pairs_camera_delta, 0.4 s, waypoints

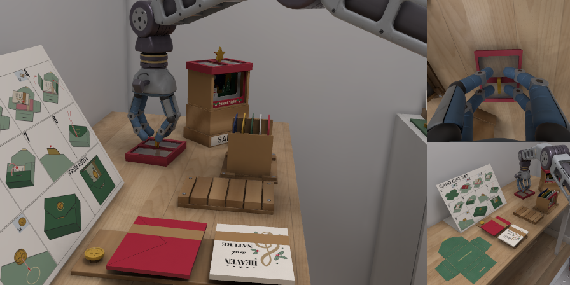R -134 -22 1109, -3 95 31, -96 -11 25, 16, tips 18 -16 147, 18 16 146, -18 17 147, -18 -16 146. Camera 383, 4 -95 -31

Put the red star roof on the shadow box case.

position x=-1 y=+16 z=+5 rotation rx=+0.0 ry=+0.0 rz=+0.0 grip=-1 index index_x=+0 index_y=+0 index_z=+0 middle middle_x=+0 middle_y=+0 middle_z=+0 ring ring_x=+0 ring_y=+0 ring_z=+0
